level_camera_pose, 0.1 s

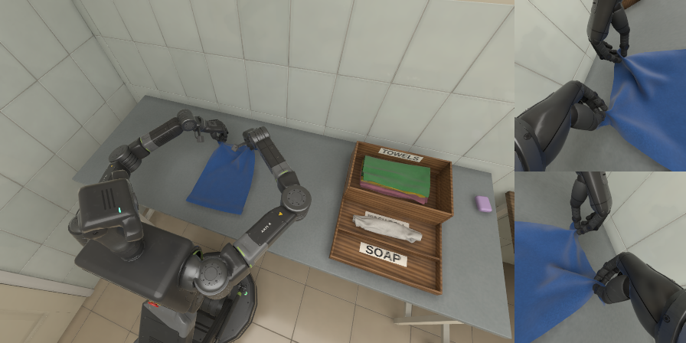R -98 919 723, 3 100 7, -42 -5 91, 3, tips 17 40 123, 21 58 125, 4 57 125, -13 52 122, -28 55 109. L -244 920 776, 3 100 7, -91 5 -41, 0, tips 13 -45 122, 22 -56 126, 4 -52 124, -12 -49 122, -28 -51 109. Base. Camera 1010, -6 84 54, 100 7 0
R475730431503600507458495591003t500500500i500500500m500500500r500500500l500500500 L439730444503600507409505459000t500500500i500500500m500500500r500500500l500500500 B500500500

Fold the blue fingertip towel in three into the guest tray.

R477733435502600506458495591000t500513495i499491497m500495498 L441733448503600506409505459000t503490496i498511496m500501499r500499500
